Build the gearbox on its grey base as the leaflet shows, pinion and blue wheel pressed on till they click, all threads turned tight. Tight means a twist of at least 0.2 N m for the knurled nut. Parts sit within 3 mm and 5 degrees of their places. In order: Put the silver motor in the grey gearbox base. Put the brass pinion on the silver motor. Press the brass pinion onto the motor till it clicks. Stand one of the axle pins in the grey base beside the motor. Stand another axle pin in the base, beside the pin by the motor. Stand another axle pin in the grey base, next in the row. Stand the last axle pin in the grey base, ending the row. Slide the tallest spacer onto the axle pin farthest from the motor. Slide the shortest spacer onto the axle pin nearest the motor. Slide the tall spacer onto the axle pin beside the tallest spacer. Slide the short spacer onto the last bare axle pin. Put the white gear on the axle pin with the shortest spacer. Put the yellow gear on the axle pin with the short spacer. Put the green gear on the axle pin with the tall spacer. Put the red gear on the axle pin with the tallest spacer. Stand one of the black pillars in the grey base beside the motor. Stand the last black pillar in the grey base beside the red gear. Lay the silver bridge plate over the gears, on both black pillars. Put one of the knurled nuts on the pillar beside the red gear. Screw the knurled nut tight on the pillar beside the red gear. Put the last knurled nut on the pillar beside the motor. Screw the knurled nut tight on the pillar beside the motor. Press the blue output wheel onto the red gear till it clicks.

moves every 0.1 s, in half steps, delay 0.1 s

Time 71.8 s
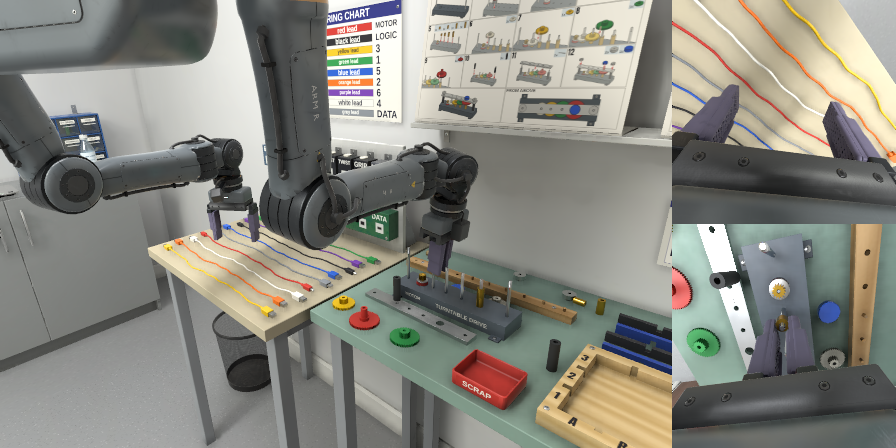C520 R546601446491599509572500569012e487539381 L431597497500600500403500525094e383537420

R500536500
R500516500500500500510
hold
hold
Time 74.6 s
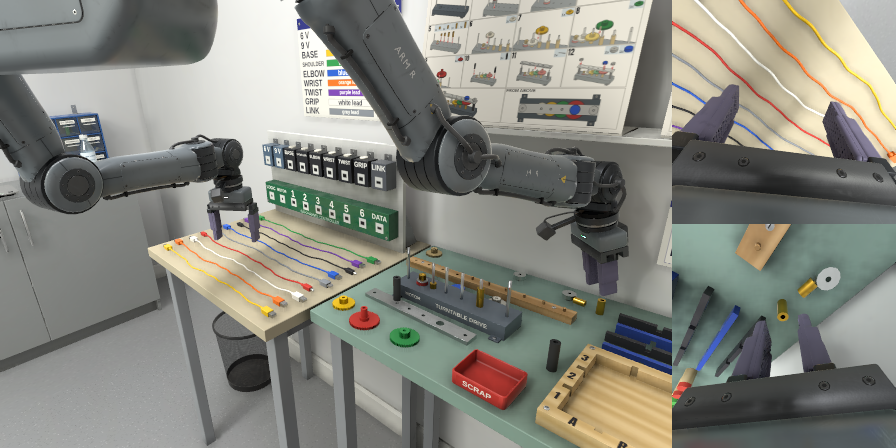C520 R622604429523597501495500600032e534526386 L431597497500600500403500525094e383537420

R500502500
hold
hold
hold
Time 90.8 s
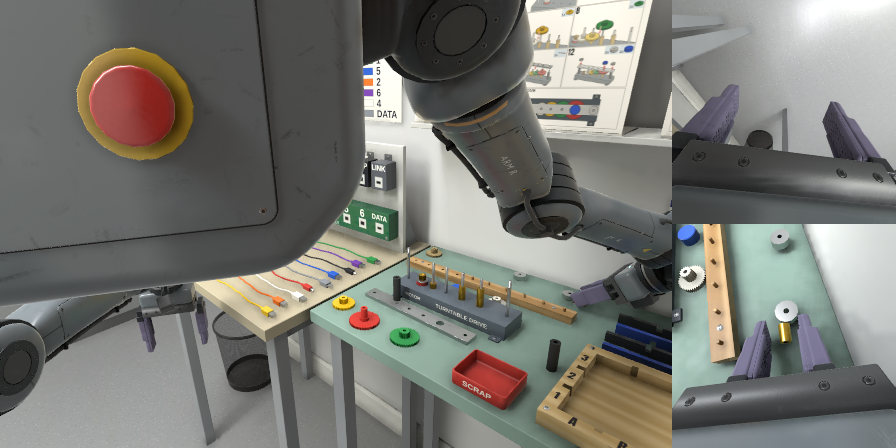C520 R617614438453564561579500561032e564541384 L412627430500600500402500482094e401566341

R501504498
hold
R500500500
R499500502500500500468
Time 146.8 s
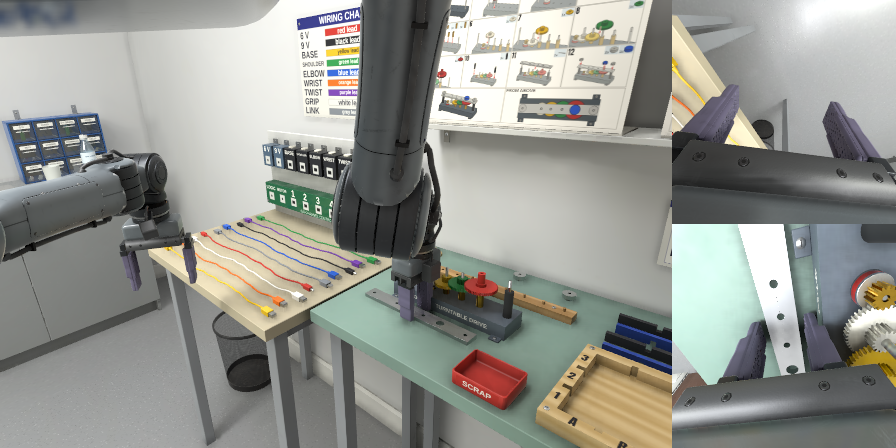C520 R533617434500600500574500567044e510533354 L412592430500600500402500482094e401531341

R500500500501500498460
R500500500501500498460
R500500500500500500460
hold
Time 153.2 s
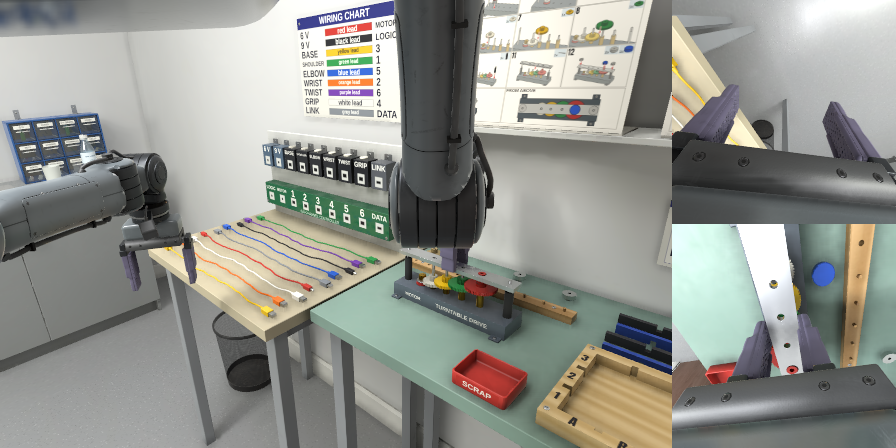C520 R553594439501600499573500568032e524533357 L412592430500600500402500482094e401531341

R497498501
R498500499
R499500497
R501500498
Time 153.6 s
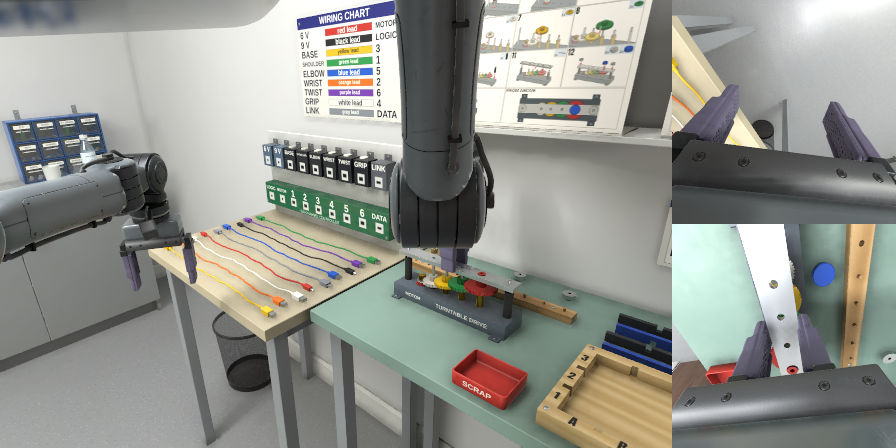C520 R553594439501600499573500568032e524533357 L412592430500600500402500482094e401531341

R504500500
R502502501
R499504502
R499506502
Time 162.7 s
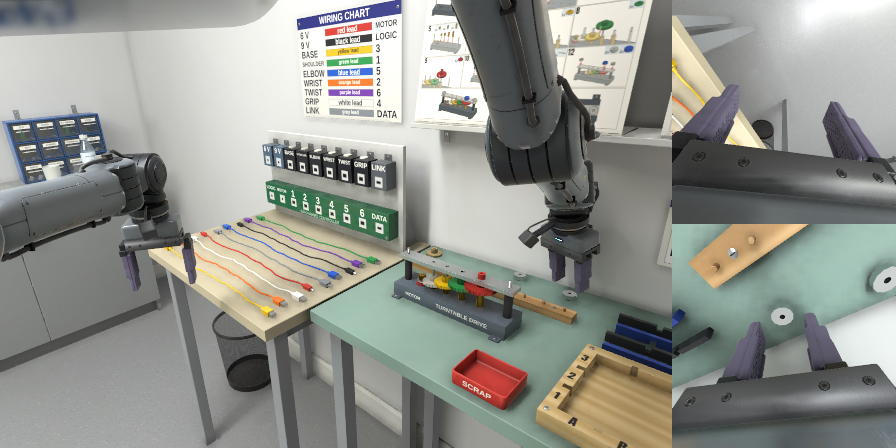C520 R615609443521597510460500592045e555520370 L412592430500600500402500482094e401531341

R499524497
R497532497
R498528499
R500520500
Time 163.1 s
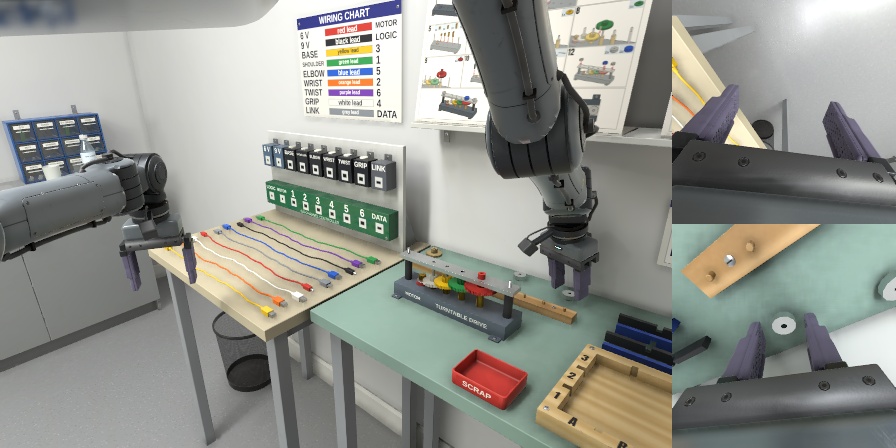C520 R614614443521597509460500592045e556519372 L412592430500600500402500482094e401531341

R500512500
R500506500
hold
hold
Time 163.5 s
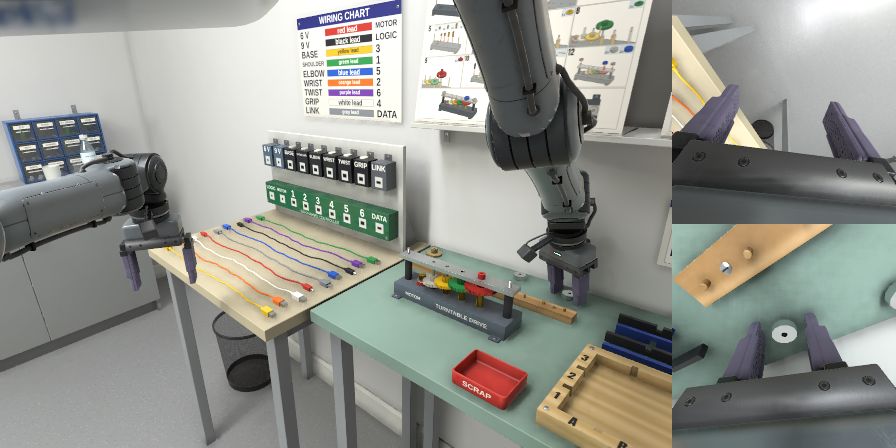C520 R614616443521597510460500592045e556517375 L412592430500600500402500482094e401531341

R500500500498502499460
R500500500498502499460
R500500500500500500460
hold
R498500499500500500465
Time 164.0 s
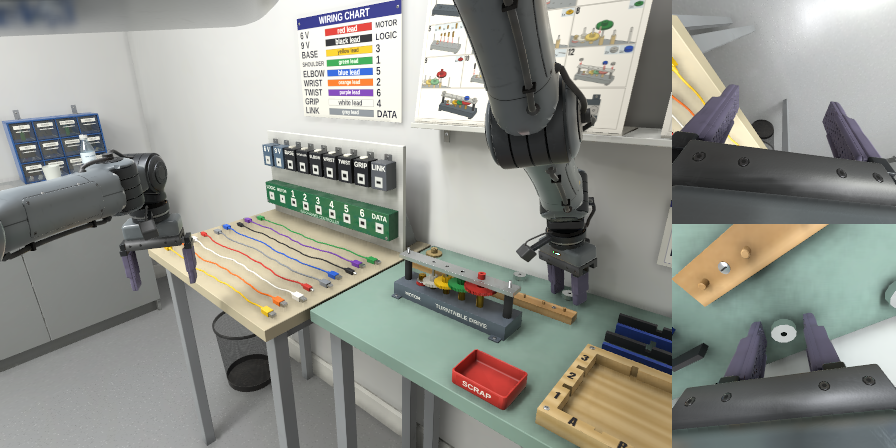C520 R615616443521597509461500592028e556516375 L412592431500600500402500482094e401531341

hold
hold
R502490501
R498478499500498500500
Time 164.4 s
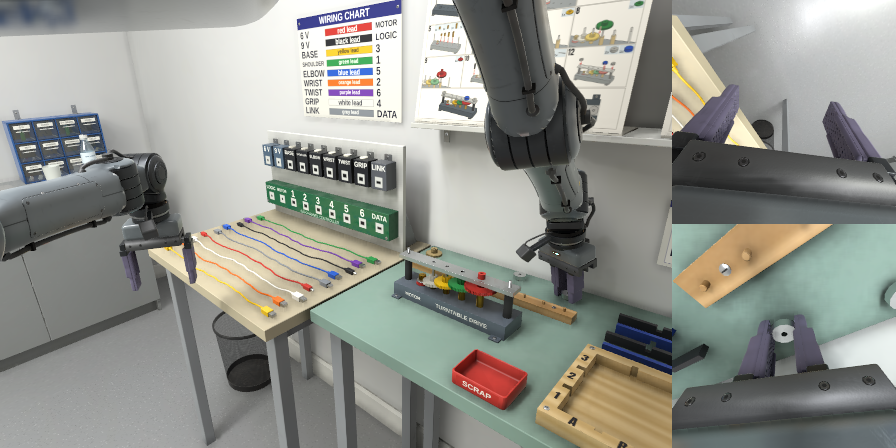C520 R614616443521597509461500592024e556517375 L412592430500600500402500482094e401531341

R479466487500492500500
R458458475499486502500
R445456465499480502500
R436454461500476500500
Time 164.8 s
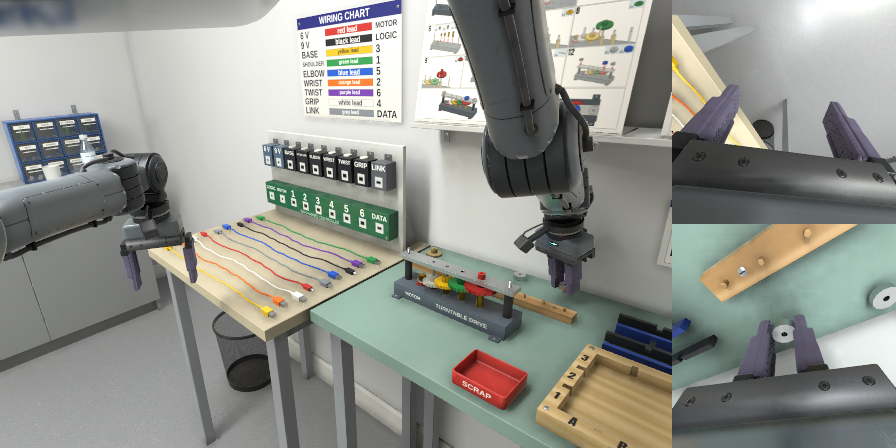C520 R610609440520597510456500590024e552524364 L412592430500600500402500482094e401531341

R427450456500474500500
R422450452500472500500
R422452452499470502500
R423450454499472502500
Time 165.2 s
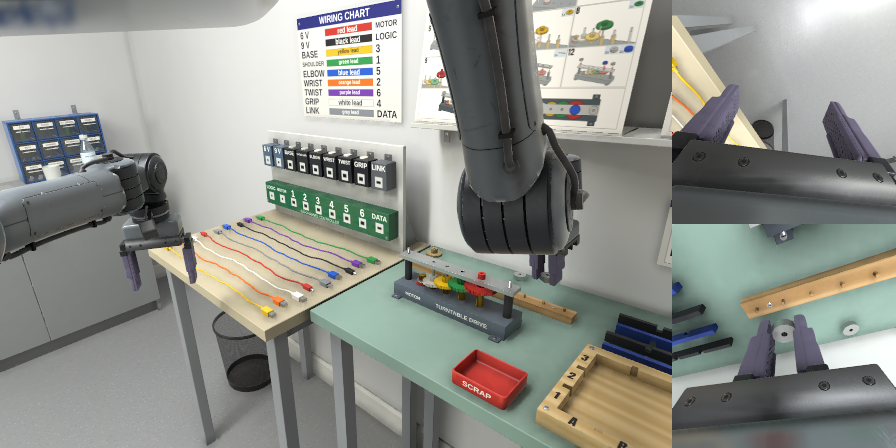C520 R594598431518597514439500579024e540532346 L412592430500600500402500482094e401531341

R423454456500472500500
R422464454500472500500
R435476459499476502500
R465490480499486502500
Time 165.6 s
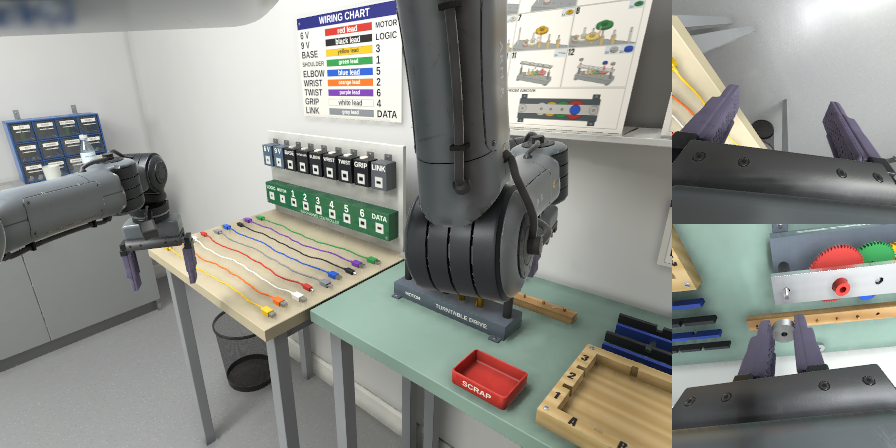C520 R577588421515597518424500565024e525535334 L412592430500600500402500482094e401531341

hold
hold
hold
R498500499
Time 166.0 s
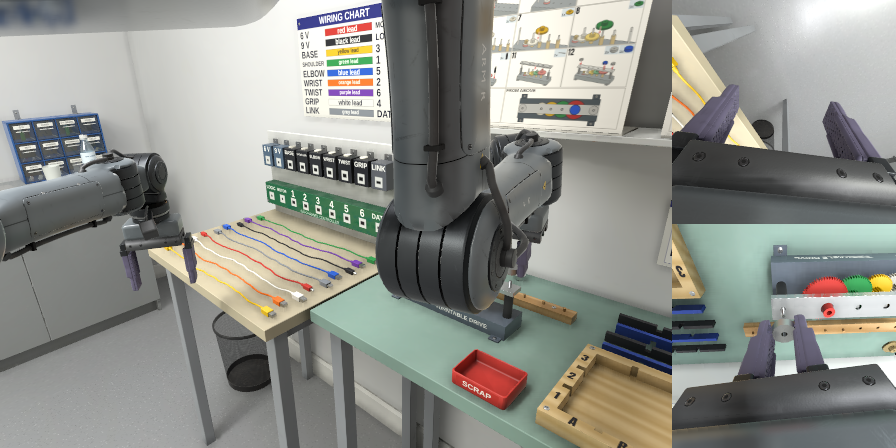C520 R573587418513597518420500560024e521535332 L412592431500600500402500482094e401531341

hold
R500508500
R500518500
R501518498
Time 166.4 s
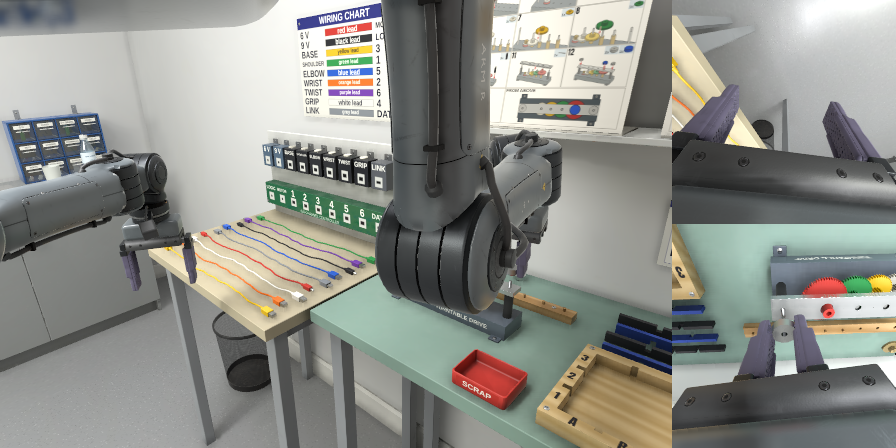C520 R573587418513597518420500560024e521535332 L412592431500600500402500482094e401531341

R500512500
R500508500
R500508500
R500508500
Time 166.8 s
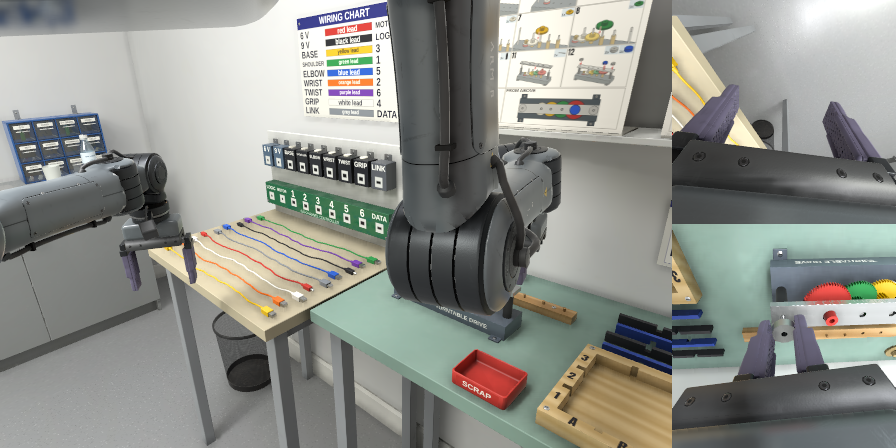C520 R573590418513597518420500560024e522535331 L412592430500600500402500482094e401531341

hold
hold
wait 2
R500504500
R500506500
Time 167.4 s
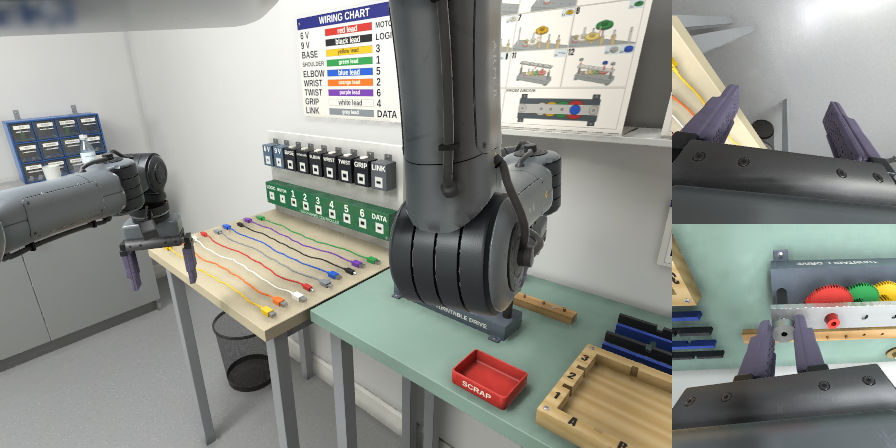C520 R573591418513597518420500560024e523535330 L412592430500600500402500482094e401531341

R500506500
R500506500500500500510
R500504500500500500509
hold
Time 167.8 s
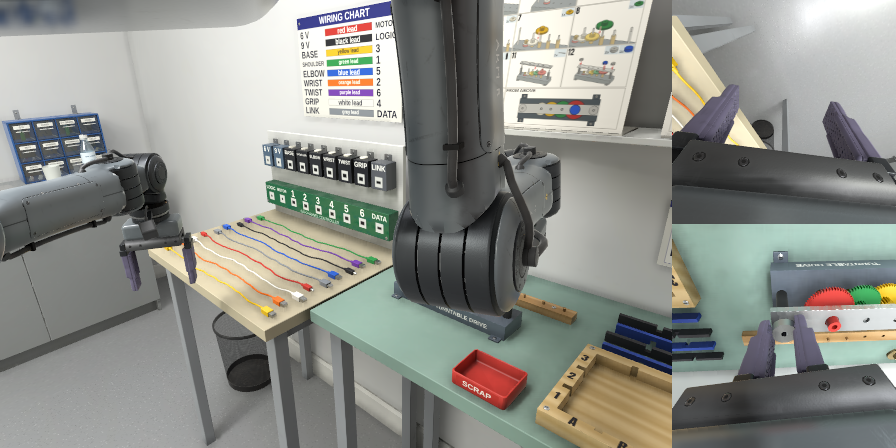C520 R573592418513597518420500560024e524535330 L412592430500600500402500482094e401531341

hold
hold
hold
R502500501497500501500
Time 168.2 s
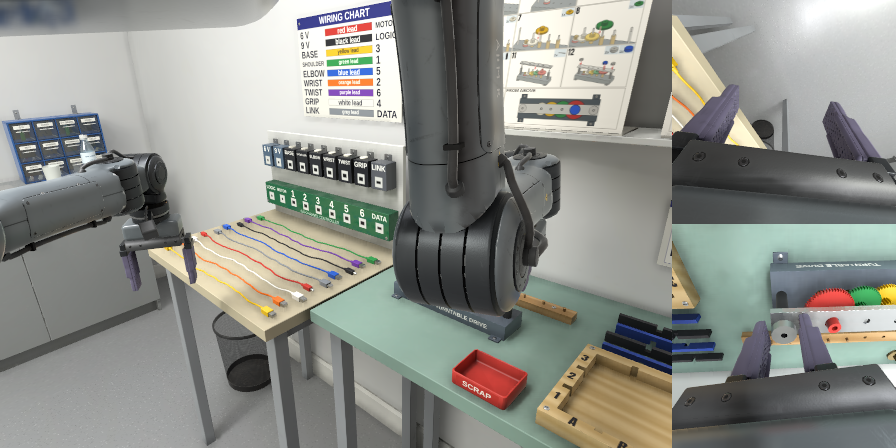C520 R573593418513597518420500560033e524535330 L412592430500600500402500482094e401531341

R502502501489500506500
R500504500481500514500
R497504501478502517500
R498504499477494515500
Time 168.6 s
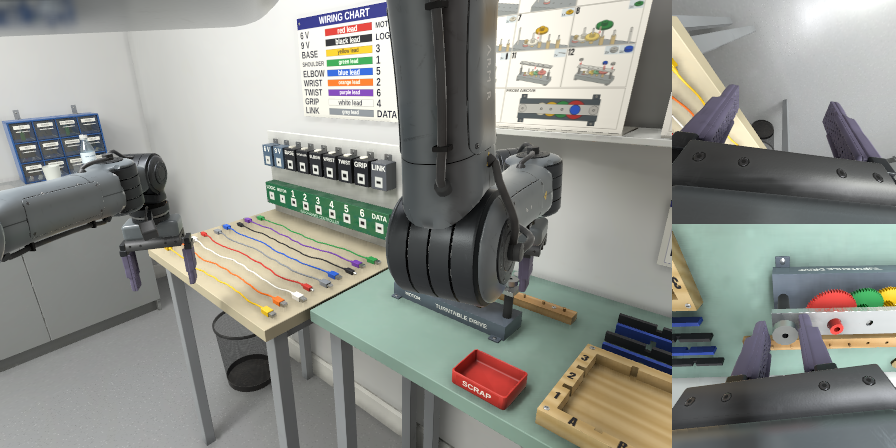C520 R573594418508599511420500560033e522535337 L412592430500600500402500482094e401531341

R501502498484456509500
R500500500495418502500
R498500499500402500500
R499502497500398500500
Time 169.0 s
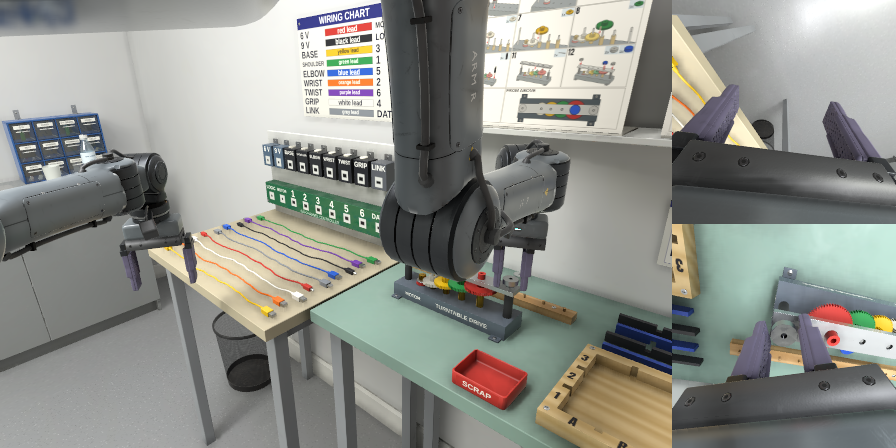C520 R573594418500600500405500532033e523535346 L412592431500600500402500482094e401531341

R502500501500398500500
R502500501500398500500e522496526
R500500500498398499500
R500500500498398499500e510496513
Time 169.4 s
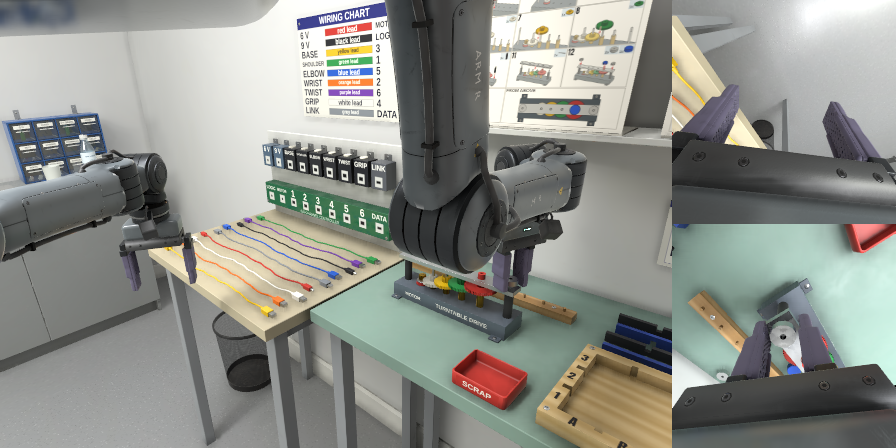C520 R573594418500600501411500455033e527534350 L412592430500600500402500482094e401531341

R499500502499398502500e499498504
R498500499499398502500e497500501
R500500500500398500500e498500499
R500500500500398500500e501502498
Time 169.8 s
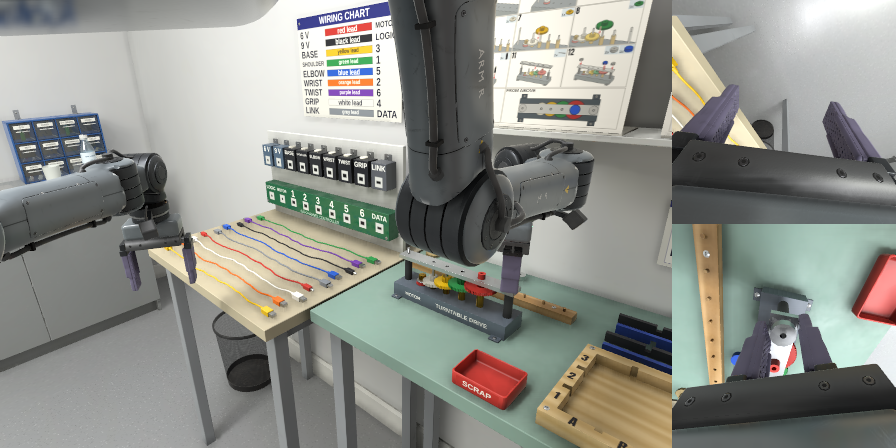C520 R573594418500600500469500405033e528533352 L411592430500600500402500482094e401531341

R500500500500398500500e500500500
R500500500500398500500e502500501
R500500500500398500500e500500500
R500500500500404500500e499500497
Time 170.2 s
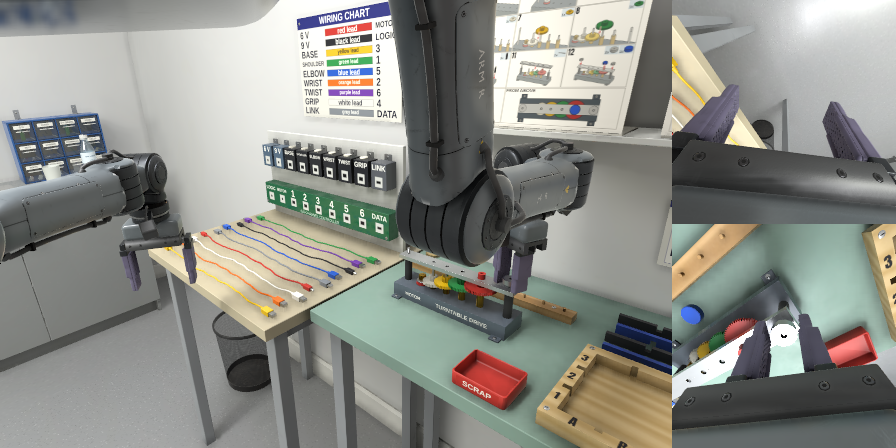C520 R573594418500600500544500410033e528534352 L412592430500600500402500482094e401531341

R500500500500440500500
hold
hold
R500500500500500500500
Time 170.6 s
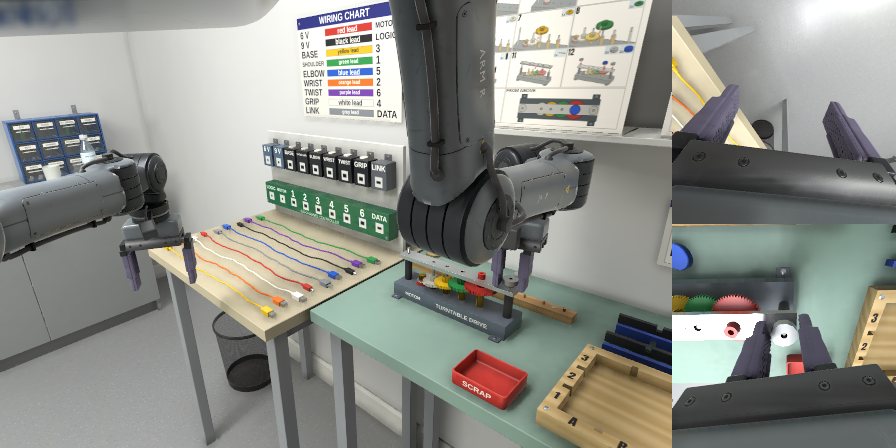C520 R573594418500600500580500440033e528534352 L412592430500600500402500482094e401531341

R498500499500500500467
hold
R500500500
hold
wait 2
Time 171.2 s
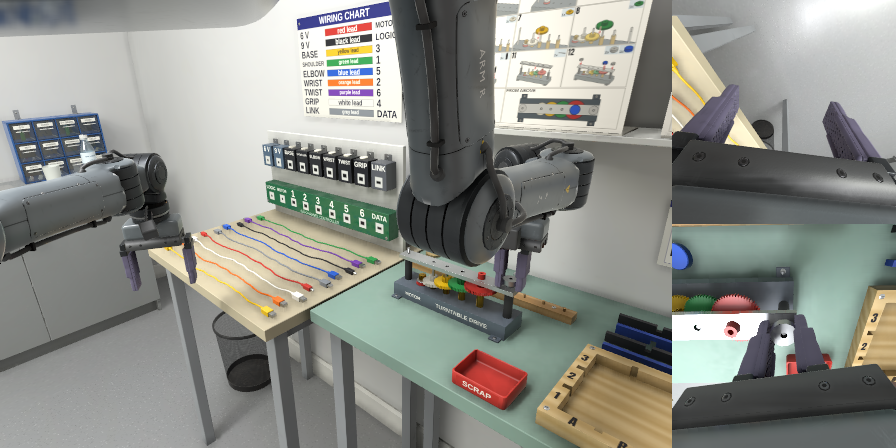C520 R573594418500600500580500440024e528534352 L412592430500600500402500482094e401531341

R500500500500506500500
R500500500500544500500
R500500500500584500500
R500500500500602500500
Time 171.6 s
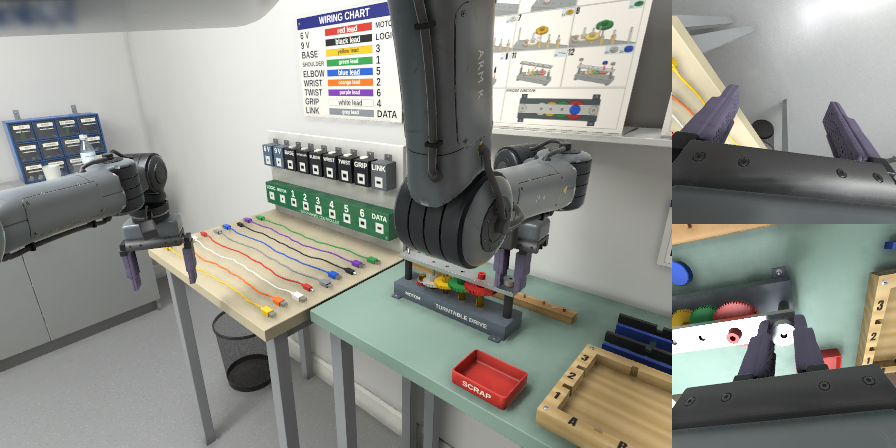C520 R573594418500600500564500423024e527534351 L412592430500600500402500482094e401531341

R500500500500606500500
R500500500500606500500
R500500500500606500500
R501500498500606500500
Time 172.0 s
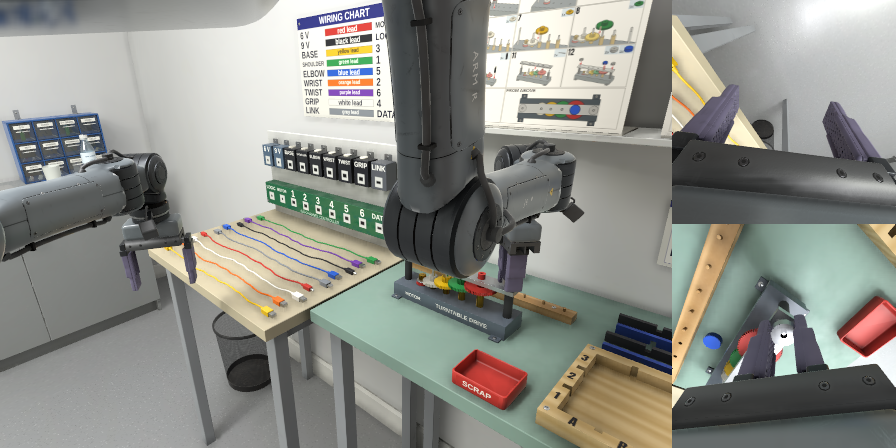C520 R573594418500600500489500401024e524534348 L412592430500600500402500482094e401531341

R501500498500604500500
R501500498500604500500
R501500498500604500500
R501500498500604500500
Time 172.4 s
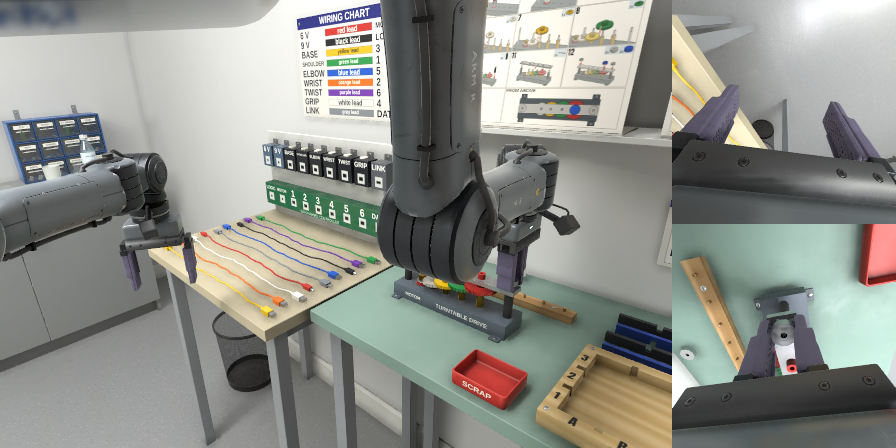C520 R573594418500600500420500440024e522535345 L412592431500600500402500482094e401531341

R501500498500604500500
R499500497500604500500
R499500497500606500500
R499500497500606500500
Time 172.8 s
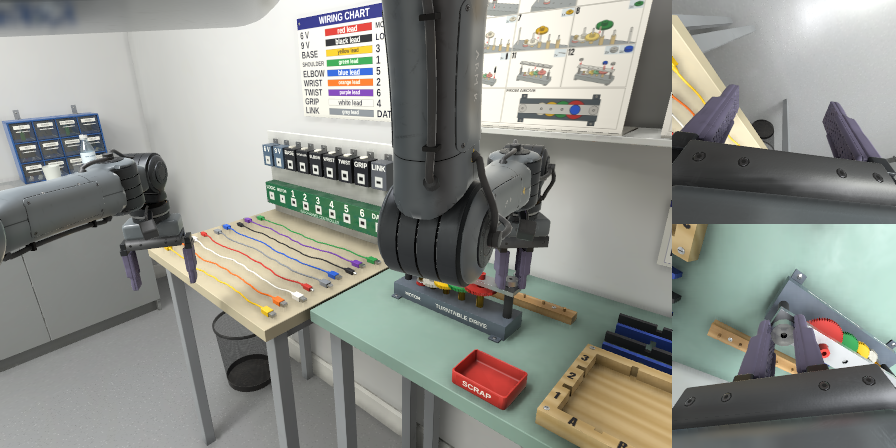C520 R573594418500600500403500525024e522535343 L412592431500600500402500482094e401531341

R499500497498604499500
R499500497498604499500
R497500497500604500500
R497500497500604500500
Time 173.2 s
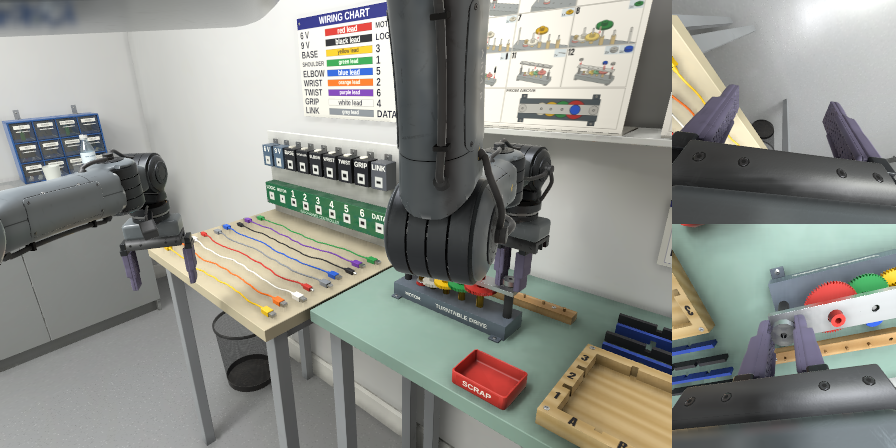C520 R573594418500600500443500582024e523535344 L412592431500600500402500482094e401531341

R497500497500604500500
R496500499499606502500
R496498499499604502500
R496498499500604500500
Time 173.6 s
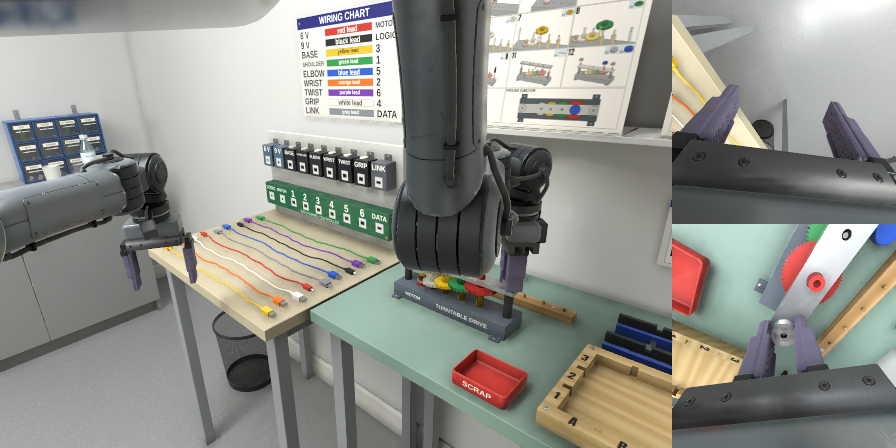C520 R573594418500600500520500598024e525535346 L412592431500600500402500482094e401531341

R496498499500604500500
R498498499500604500500
R498498499500606500500
R497498501502606501500e504496517
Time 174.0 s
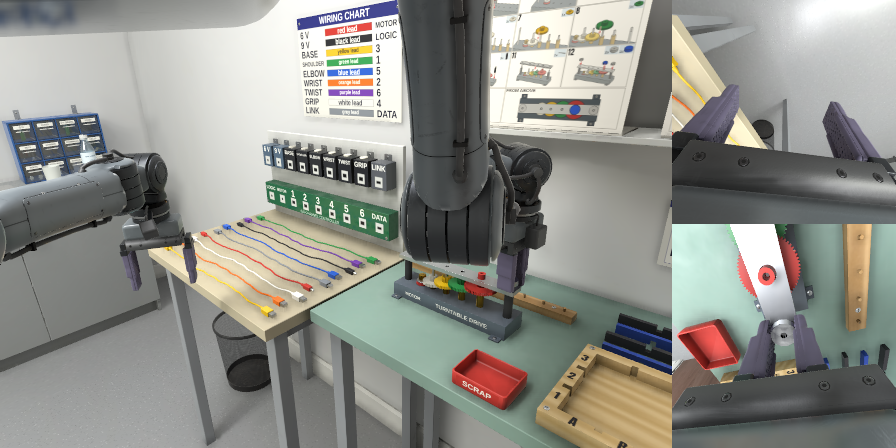C520 R573594418501600500584500554024e527534350 L412592431500600500402500482094e401531341

R497498501502604501500e500500504
R497498501500604500500e500500500
R498498499500604500500e501500498
R500498500500604500500e500500500
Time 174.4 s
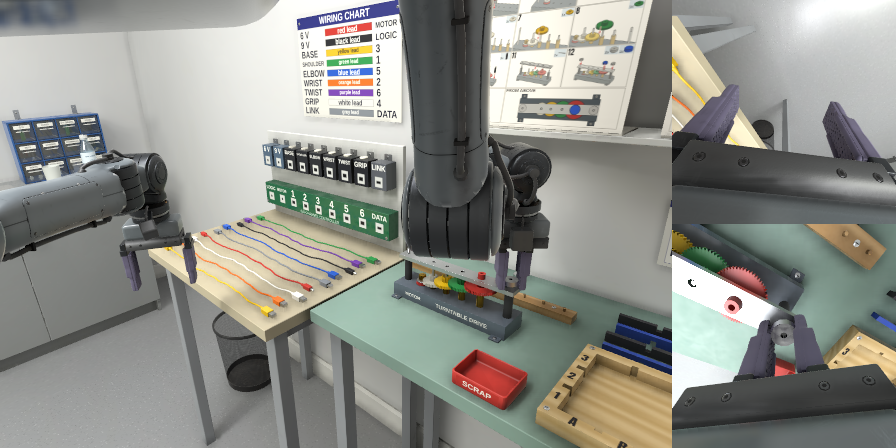C520 R573594418500600500597500477024e528534352 L412592430500600500402500482094e401531341

R500498500500604500500e503502499
R500498500500606500500e505500504
R500498500500598500510e506500507
R500498500500560500509
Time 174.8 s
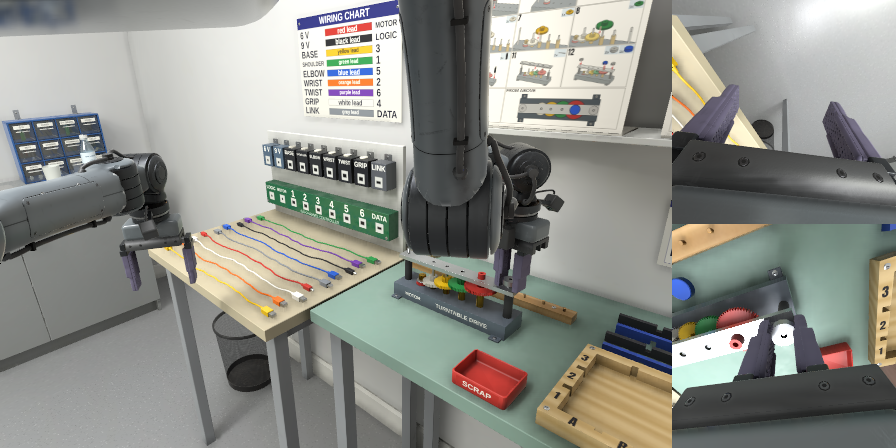C520 R573594418500600500552500414024e528533352 L412592431500600500402500482094e401531341

R500498500500520500500
hold
R500498500500500500500
hold
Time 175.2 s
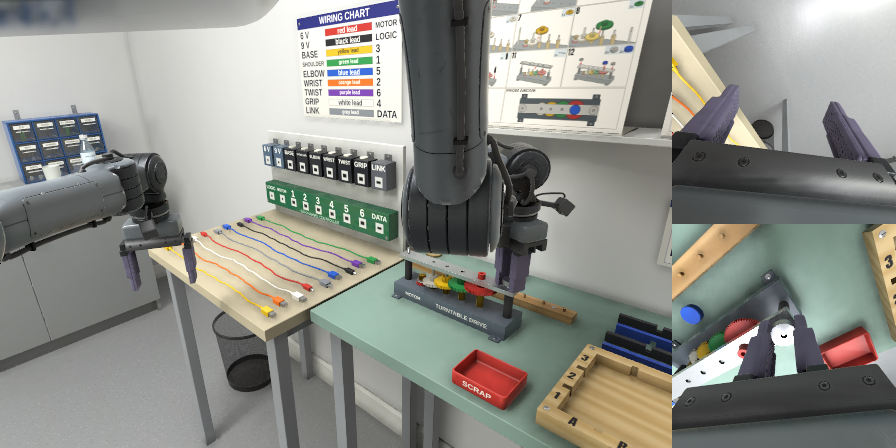C520 R573594418500600500536500407024e528533353 L412592430500600500402500482094e401531341

hold
hold
R500500500500492500500
R500500500500454500500
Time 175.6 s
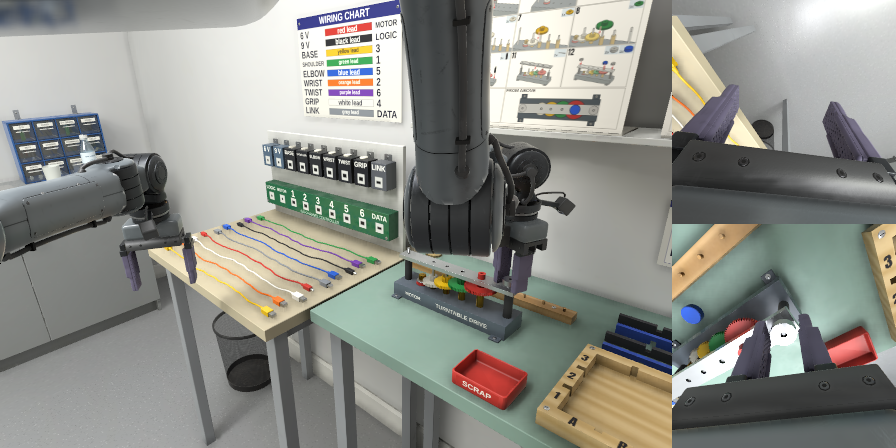C520 R573594418500600500536500407033e528533353 L412592430500600500402500482094e401531341

R501500498500414500500
R501500498500394500500
R500500500500392500500
R500500500500392500500
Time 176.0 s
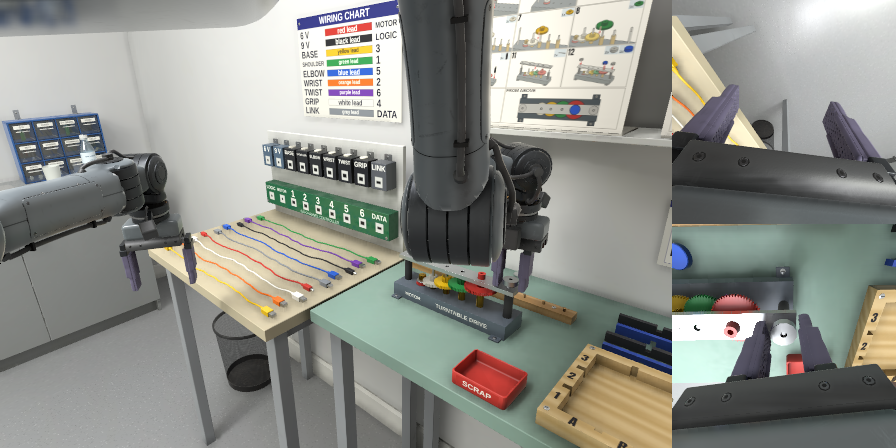C520 R573594418500600500585500448033e527534349 L412592430500600500402500482094e401531341

R500500500502392501500
R500500500502392501500
R500500500500392500500
R500500500500392500500
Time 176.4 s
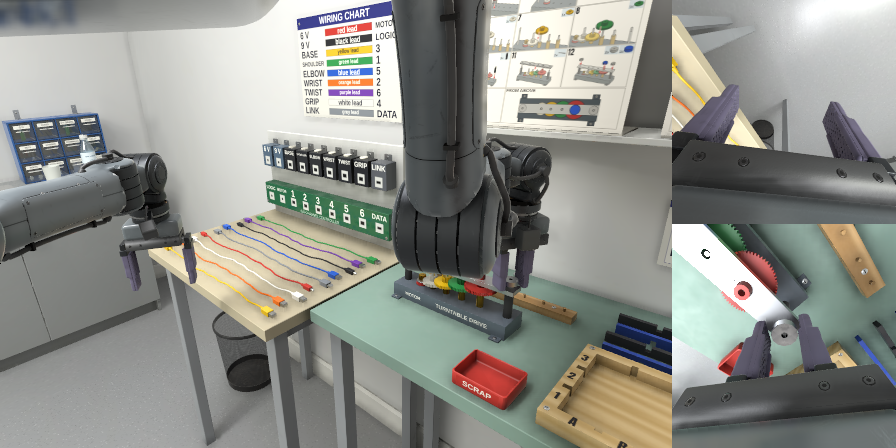C520 R573594418500600500592500538033e525535345 L412592430500600500402500482094e401531341

R500500500500392500500
R500500500500392500500
R500500500502394501500
R500500500501394503500
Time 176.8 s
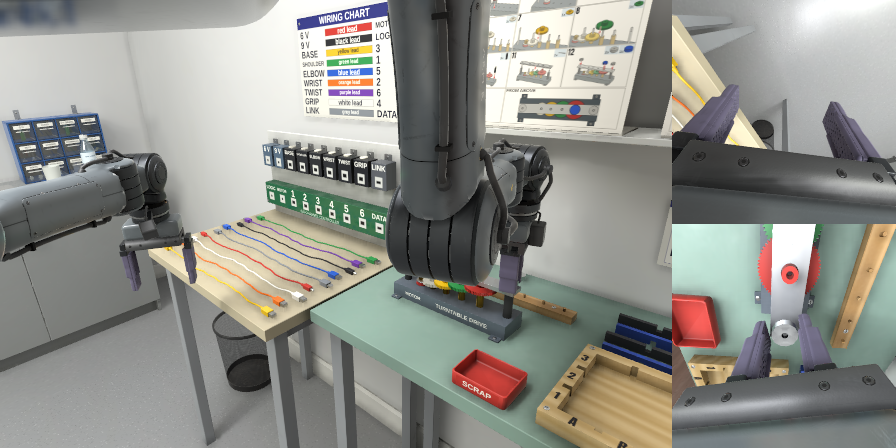C520 R573594418501600500544500590033e523535343 L412592430500600500402500482094e401531341

R500500500499392502500
R500500500500392500500
R500500500500392500500
R499500502500392500500
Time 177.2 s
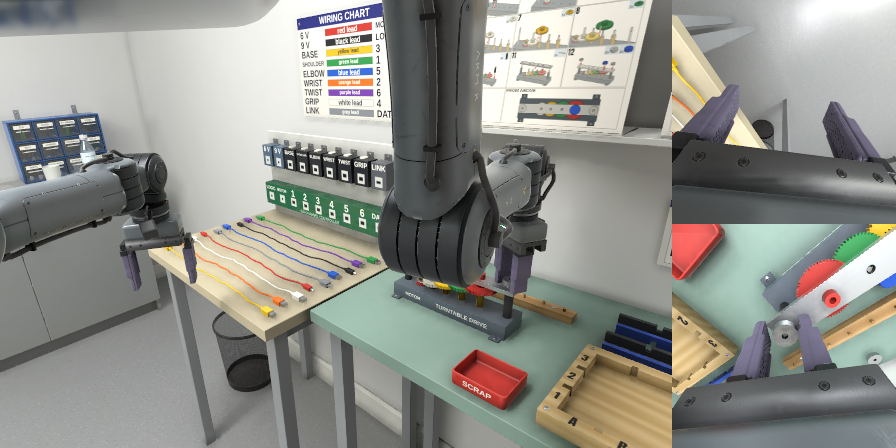C520 R573594418500600500454500589033e522535343 L412592430500600500402500482094e401531341

R501500503500392500500
R502500501500392500500
R501500498500392500500
R500500500500394500500e509498521
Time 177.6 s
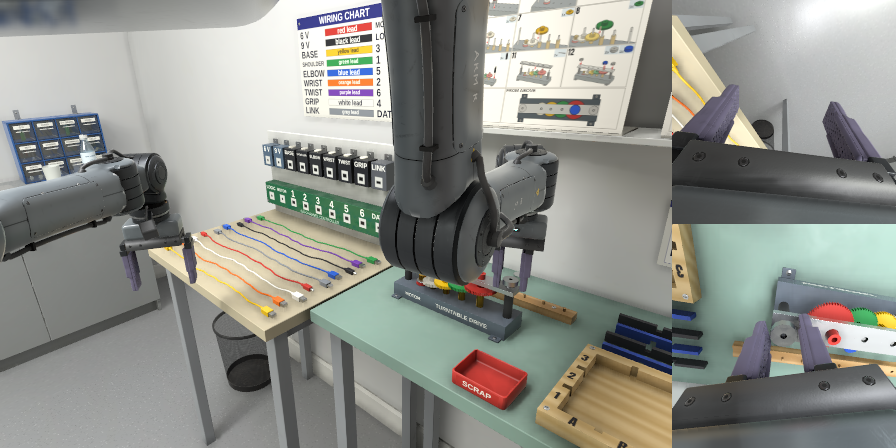C520 R573594418501600500406501535033e522535344 L412592430500600500402500482094e401531341

R500500500499392502500
R500498500499392502500
R500500500500392500500
R500500500500392500500
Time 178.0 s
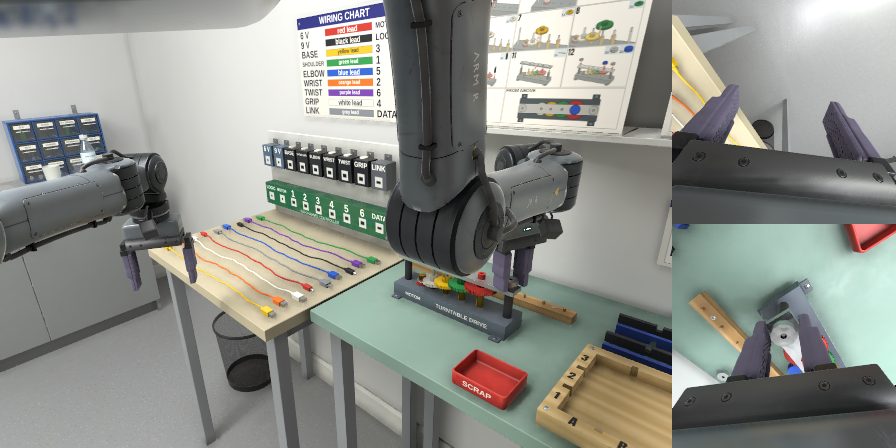C520 R573594418500600500411500455033e525534349 L412592431500600500402500482094e401532341

R500500500500392500500
R500500500499392502500e509496510
R500500500499392502500e500498504
R497500501500392500500e499500502
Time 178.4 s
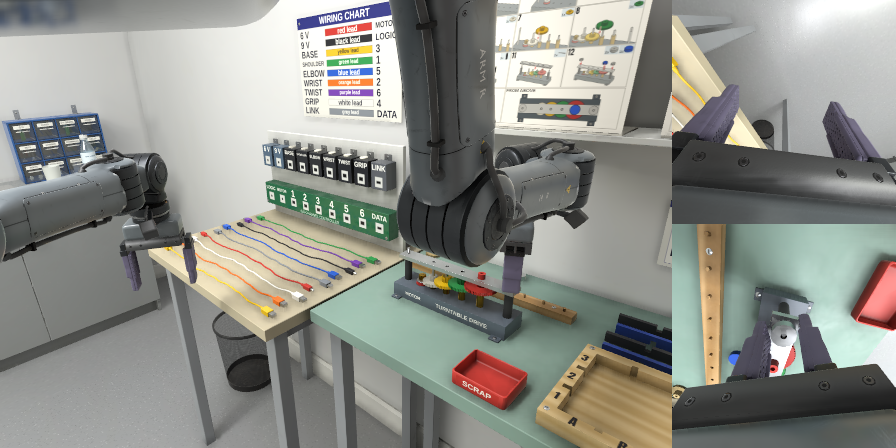C520 R573594418500600500484500401033e528533352 L412592430500600500402500482094e401531341

R500500500500392500500e500502500
R500500500500392500500e500500500
R498500499500392500500e500500500
R500500500500392500500e499502497
